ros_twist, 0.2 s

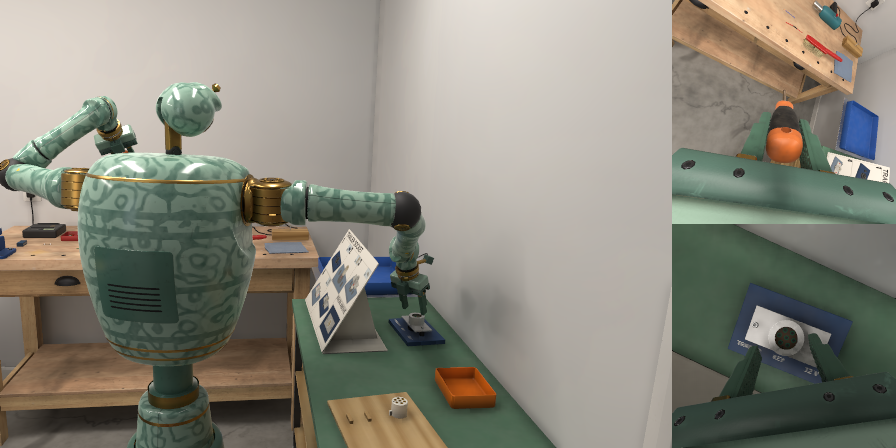R 409 -595 89, 28 -20 -94, -57 -82 1, 59. L 402 328 489, 65 -1 -76, 38 -86 33, 32. Base. Camera -1176 -581 686, 97 15 -21, 16 -99 4

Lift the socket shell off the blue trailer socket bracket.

right_twist: {linear: {x: 0.017, y: -0.020, z: -0.076}, angular: {x: 0.00, y: 0.00, z: 0.00}}
right_gripper: {position: 0.059}
left_twist: {linear: {x: 0.000, y: 0.000, z: 0.000}, angular: {x: 0.00, y: 0.00, z: 0.00}}
left_gripper: {position: 0.000}
cmd_vel: {linear: {x: 0.000, y: 0.000}, angular: {z: 0.00}}
